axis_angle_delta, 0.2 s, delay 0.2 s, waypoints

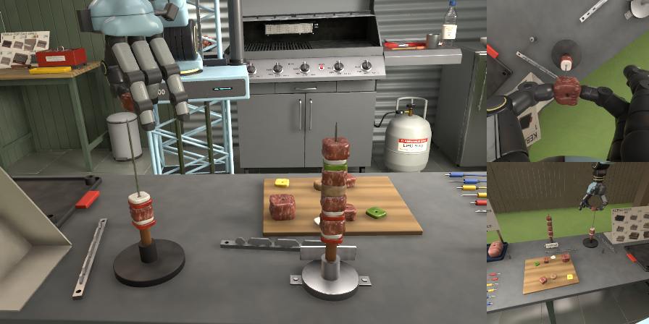R 817 18 1117, -1 1 -100, 78 62 0, 33, tips 0 -31 157, 30 94 176, 0 25 160, -30 95 176. Base. Camera 1487 181 1278, -92 1 -38, 3 100 -5

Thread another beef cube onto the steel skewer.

position: 0.8 -1.5 0.0; rotation: 0.01 -0.31 0.95 1.6; gripper: 1.9; thumb: 0.0 0.4 -0.1; index: 0.0 0.0 0.0; middle: 0.0 -0.6 -0.2; ring: 0.0 0.0 0.0
base: 0.0 0.0 0.0
